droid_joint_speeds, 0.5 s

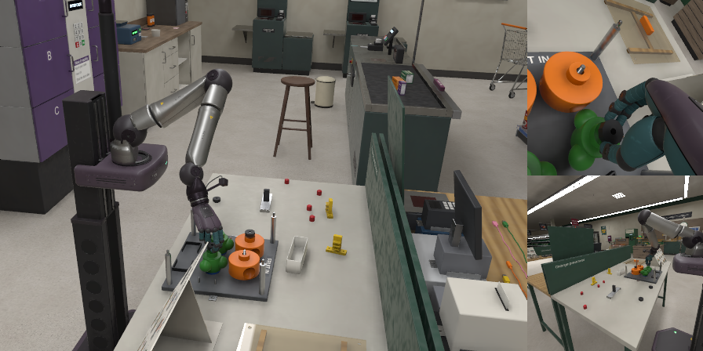R joints -16 61 -57 125 -47 -33 92, 412 -248 111, 0 2 -100, 65 -76 -1, 25, tips 14 24 124, 24 63 125, 6 64 125, -10 43 56, -22 41 51. Torso joints 828. Base. Camera 724 -1582 964, -11 91 -40, 99 13 4

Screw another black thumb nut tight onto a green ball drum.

[0.38, -0.35, 0.74, -0.34, 0.31, 1.49, 0.63, 0.90, 0.000, 0.000, 0.000, 0.000, 0.000, 0.000, 0.000, 0.000, 0.000, 0.000, 0.000, 0.000, 0.000, 0.000, 0.000, 0.000, 0.000, 0.000, 0.000]
